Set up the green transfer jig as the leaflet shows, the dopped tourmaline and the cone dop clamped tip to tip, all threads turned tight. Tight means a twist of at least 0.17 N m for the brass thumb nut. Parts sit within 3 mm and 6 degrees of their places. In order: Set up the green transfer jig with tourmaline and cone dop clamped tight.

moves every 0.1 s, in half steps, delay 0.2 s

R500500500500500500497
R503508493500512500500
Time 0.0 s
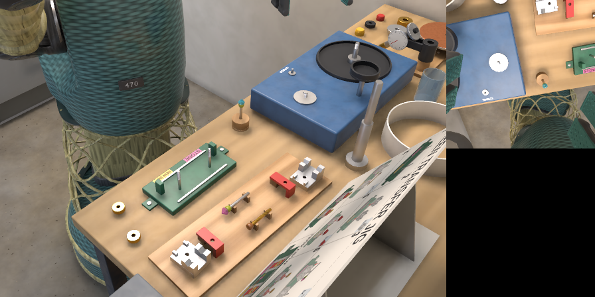C542 R545592446500600499406500466112e436556398

R505518482500532500490
R508534469500560500500
R510548456500586500492
R513558449500600500500
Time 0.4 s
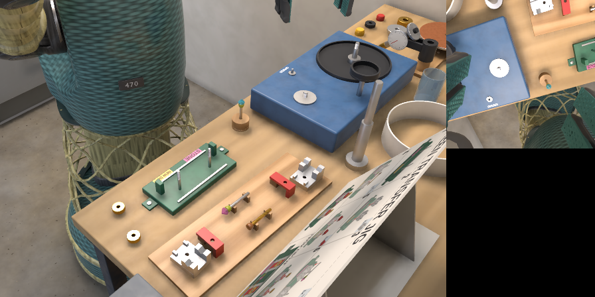C542 R545595443500600499401500483101e435555398

R515562445500608500493
R516562443500608500500
R514560444500608500492
R514560444499608498500
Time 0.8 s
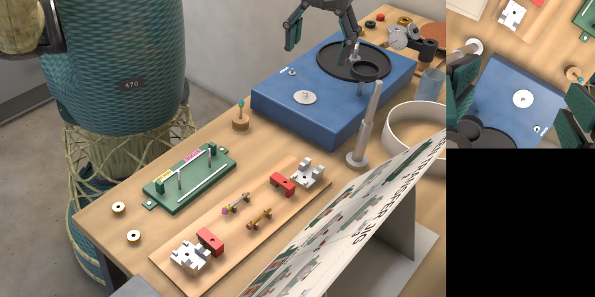C542 R548608432499600500417499556086e433552399

R515562445499608498493e505478523
R515562445500610500500e512478526
R516562443500610500494
R515566445497602499500
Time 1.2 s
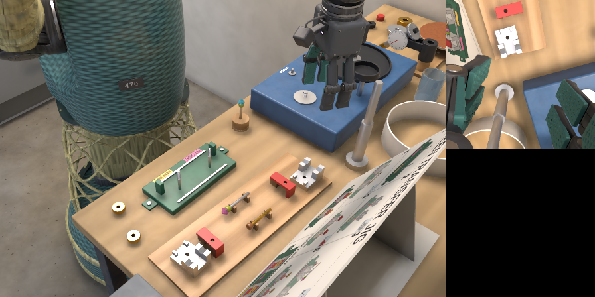C542 R552622419499600501485499599071e433548402

R512574452497594499500
R509578466499572498500
R506580480499544498500
R504572491500520500500e522514500
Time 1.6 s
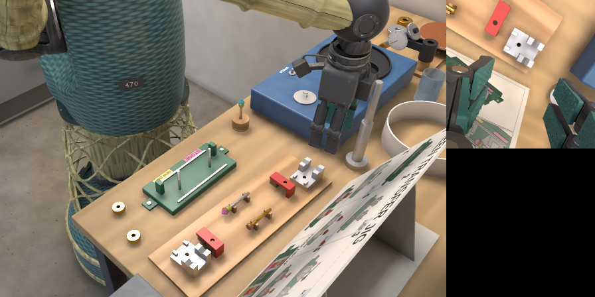C542 R555638408500600500556500583064e438547407

R502556499e516512499
R500536500e510510496
R498518501e503506498
Re500502500
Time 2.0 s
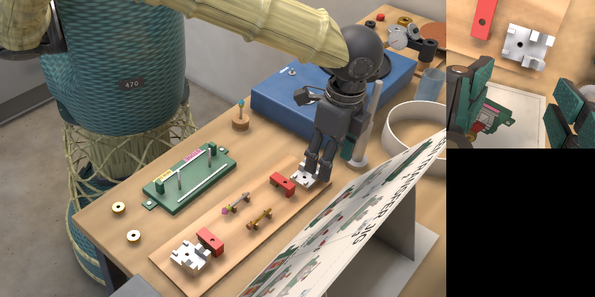C542 R555652406500600501567500574064e442550407

R501500502
hold
hold
R500502500
R497516499
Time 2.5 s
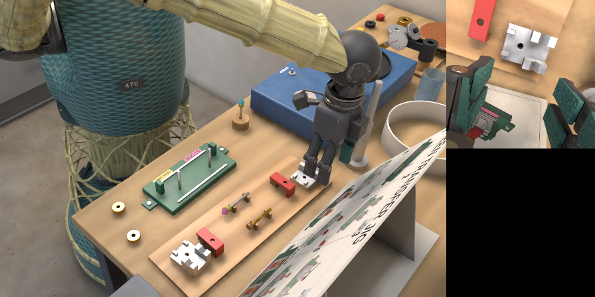C542 R555653406500600501567500574064e443551406

R494532499
R494544499
R497546499
R498538501
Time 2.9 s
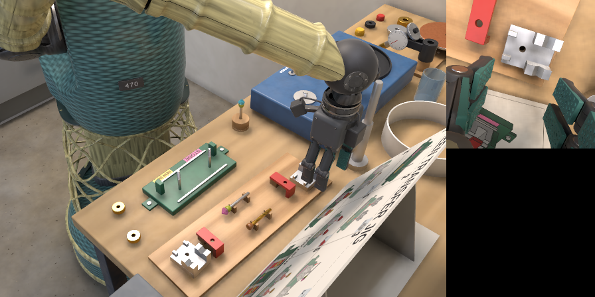C542 R554658406500600501567500574064e443552405

R500526500497502499500
R500512500
R498502501500500500500
hold
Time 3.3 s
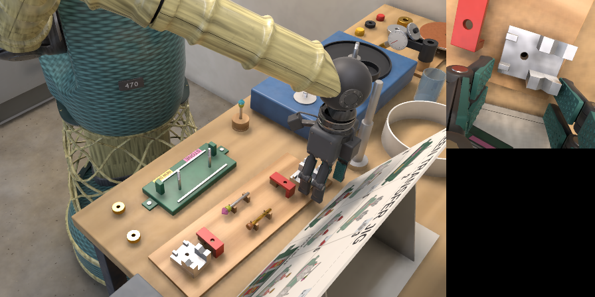C542 R554665406500600500567500574064e445555404

R500500500500500500480
hold
hold
hold
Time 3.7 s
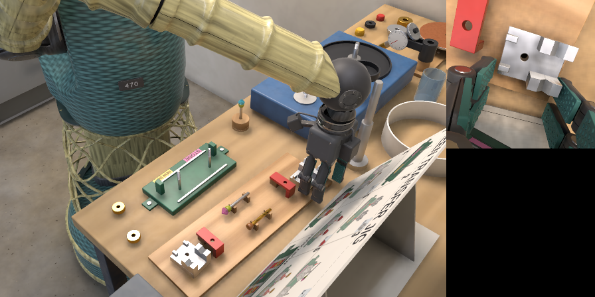C542 R554665406500600500567500574055e445555404

hold
hold
R500478500
R500452500
R497424502500498500500
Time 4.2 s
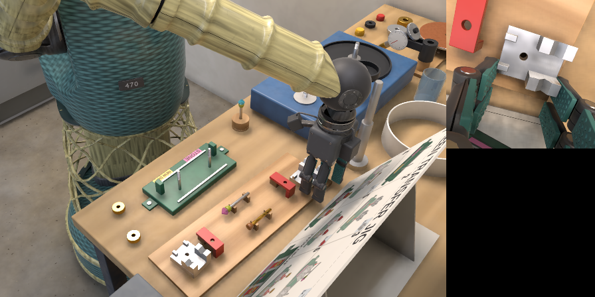C542 R554665406500600500567500574055e445555404

R490412506500490500500e469466510
R461422518500464500500e446468497
R428444532501434502500e420478475
R404472543501412502500e405494459
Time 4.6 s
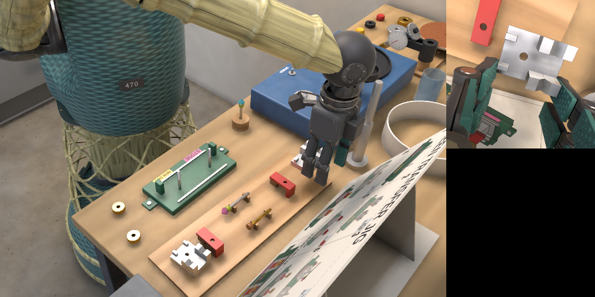C542 R553651406500600499565500576055e440549406

R393490547501402502500e399508450
R389502549501398502500e400520448
R391502548502398503500e406528449
R394504546502402503500e412532452
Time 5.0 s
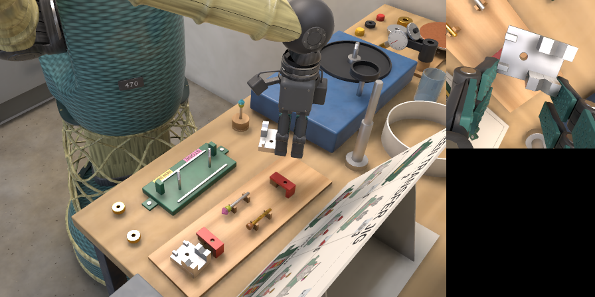C542 R534643415501600499510501600055e421547399

R402506544502408503500e419534459
R426510533501432502500
R455514522501456502500
R481512512502480503500
